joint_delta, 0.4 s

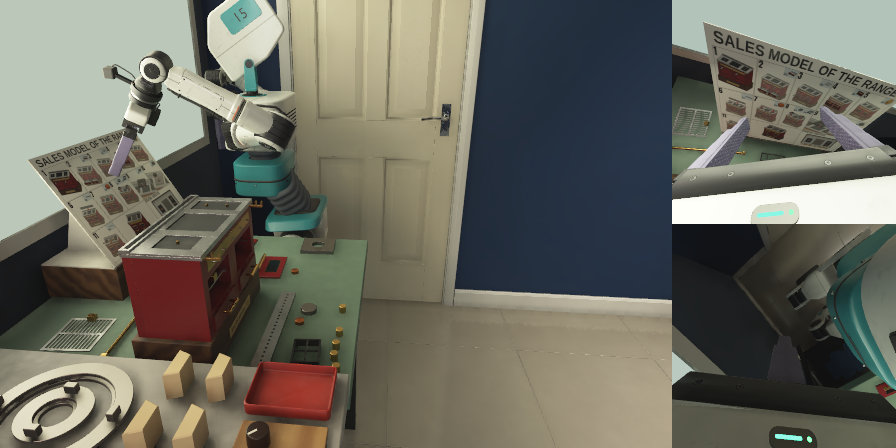R joints 120 39 -86 135 -57 90 52, 250 -120 207, 0 0 -100, -71 71 0, 0. L joints 78 130 -46 106 -57 88 11, 258 548 329, 56 -9 -82, 29 -91 30, 128. Torso joints 267. Base. Camera -411 1576 592, 11 -92 -38, -99 -12 -1

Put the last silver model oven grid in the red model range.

R502500501502501499503500 L502502499501501501499500 B536500500
